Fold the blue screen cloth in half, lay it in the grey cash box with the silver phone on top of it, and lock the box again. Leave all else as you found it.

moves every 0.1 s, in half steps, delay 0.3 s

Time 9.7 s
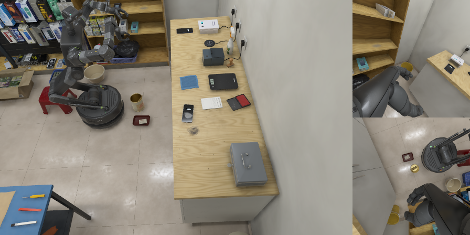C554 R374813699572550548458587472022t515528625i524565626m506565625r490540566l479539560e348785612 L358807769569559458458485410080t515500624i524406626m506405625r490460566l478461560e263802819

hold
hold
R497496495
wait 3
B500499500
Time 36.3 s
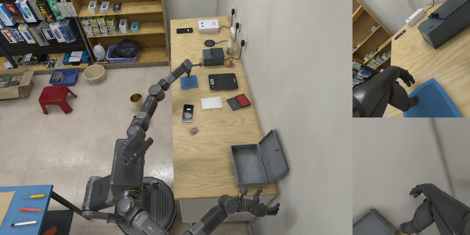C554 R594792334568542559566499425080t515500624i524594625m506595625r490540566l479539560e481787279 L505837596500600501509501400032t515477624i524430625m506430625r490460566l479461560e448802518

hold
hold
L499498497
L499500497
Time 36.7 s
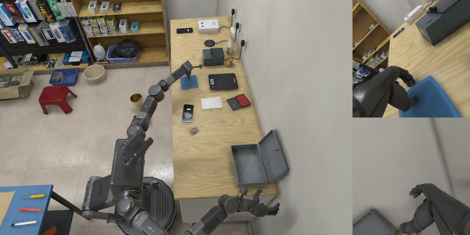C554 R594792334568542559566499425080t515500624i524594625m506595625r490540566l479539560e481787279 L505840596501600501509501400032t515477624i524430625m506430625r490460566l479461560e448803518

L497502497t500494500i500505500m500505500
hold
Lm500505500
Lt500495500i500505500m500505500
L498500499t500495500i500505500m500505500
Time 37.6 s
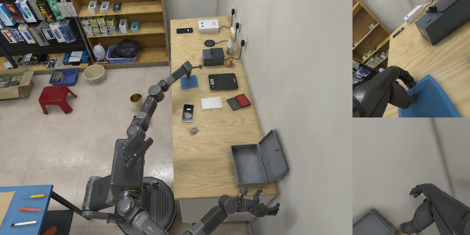C554 R594792334568542559566499425080t515500624i524594625m506595625r490540566l479539560e481787280 L505840596501600501509500400017t515470625i524438625m506439625r490460566l479461560e448803518

Lt501493500i500505500m500505500
L497504501t500492499i500505500m500506500
Lt500497499i500506500m500506500
Li500506499m500507499
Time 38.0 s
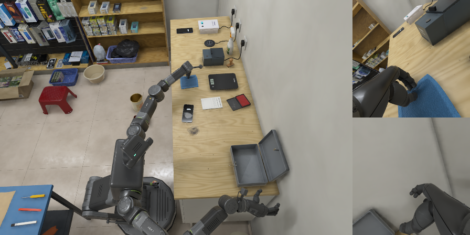C554 R594792334568542560566500425080t515500624i524594625m506595625r490540566l479539560e482787280 L505840596501600500509500400007t515466625i524443626m506444626r490460566l479461560e448803518

Li500507499m500507499
L496502501t501491498i499502499m500503498
R498498499 Lt501485496i498504498m500505496r500500497l500500498
Lt502480494i497506498m499507495l501500497
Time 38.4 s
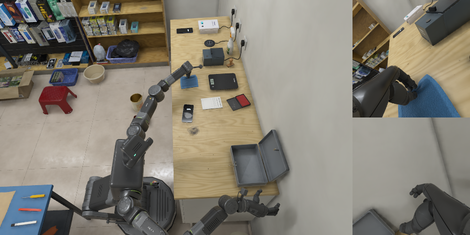C554 R594792334568542560566500425080t515500624i524594625m506595625r490540566l479539560e482787280 L505840596501600501509501400002t514466625i524449626m506448627r490460566l479461560e448803518

Lt502481494i498507497m499508495r500500497
Lr500500497l501499497
Lr500500497
Lt502482494r500500497l500500498
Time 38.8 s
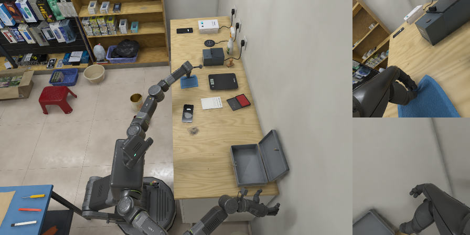C554 R594792334568542560566500425080t515500624i524594625m506595625r490540566l479539560e482787280 L505840596501600501509501400000t515464625i523450626m506448626r490460564l479461557e448803518

Lr500500497l500500498
Ll500500498
Lr500499497l500499498
Ll500499498
L499494497
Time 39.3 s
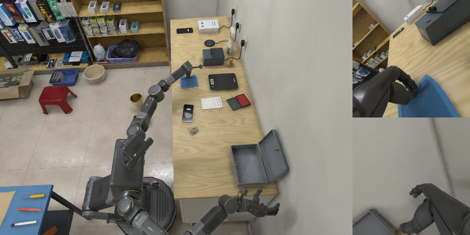C554 R594792334568542560566499425080t515500624i524594625m506595625r490540566l479539560e482787280 L505840596501600501509501400000t515463625i524449625m506448626r490460559l479460553e448803518

L497486497r500499499l500499499
L497474491501500503500l500499499
L496460480508500502500
L500452466518500504500r499499499
L500454454530500503500
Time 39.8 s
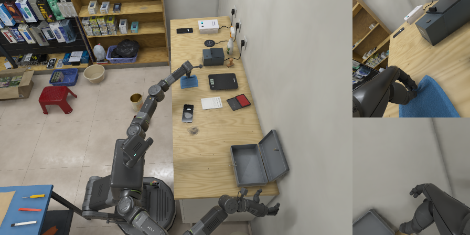C554 R594792334568542559566499425080t515500624i524594625m506595625r490540566l479539560e482787280 L505839596500600501509500400000t515463625i524449625m506448626r490459557l478459552e447802518

L504462442541500505500r499499499
L503480432549500503500r500499499
L505500426553500504500
L504522430547500504500
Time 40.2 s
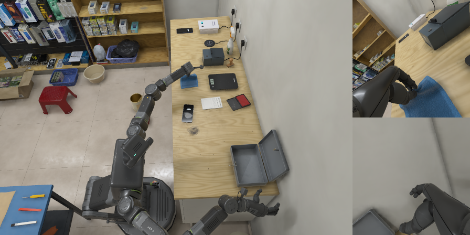C554 R594792334568542560566499425080t515500624i524594625m506595625r490540566l479539560e481787279 L505830589498599517509517402000t515462625i524449626m506448626r490458556l478458551e437804522

L504534440537500503500
L503538457522500503500
L501534471512500502500
L499524483
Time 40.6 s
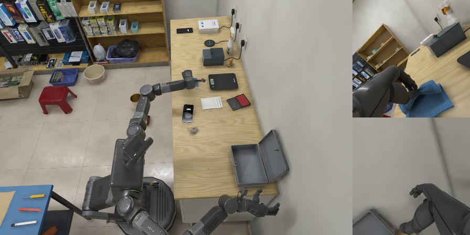C554 R594792334568542560566499425080t515500624i524594625m506595625r490540566l479539560e481787280 L506831576495587550508550414000t515462625i524449626m506448626r490457556l478458551e431808523

L499514489502500501500i498507497
Lt501491496i499502498m500503497r500501502l501501502
Lt500501499i499493500m500495499r500502507l501501503
Lt500507500i500489501m500491499r500502506l501502508
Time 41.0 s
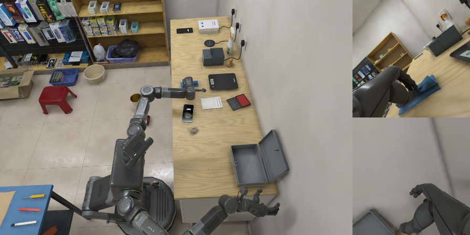C554 R594792334568542559566499425080t515500624i524594625m506595625r490540566l479539560e482787280 L507837571495582557508557418000t515462625i524448626m506448626r490457556l478458551e431809523

Lt500508500i499490500m500491499
Lt500507501i500494500r500500502
Lt500503500i500499499m500498500r500500502
Lr500500502
